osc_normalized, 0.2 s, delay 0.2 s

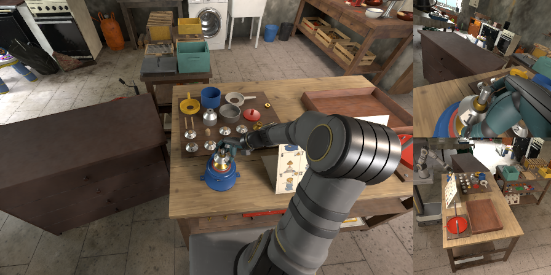R 431 49 148, -21 38 -90, 85 52 2, 38, tips 13 4 104, 13 73 105, 5 36 60. Base. Head -6 49. Camera 17 151 742, 66 -7 -75, -10 -99 0

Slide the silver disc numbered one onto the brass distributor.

[-0.001, 0.001, -0.024, 0.000, 0.000, 0.000, 0.13, 0.000, 0.000, 0.000, 0.000, 0.000, 0.000, 0.000, 0.000, 0.000, 0.000, 0.000, 0.000, 0.000, 0.000]
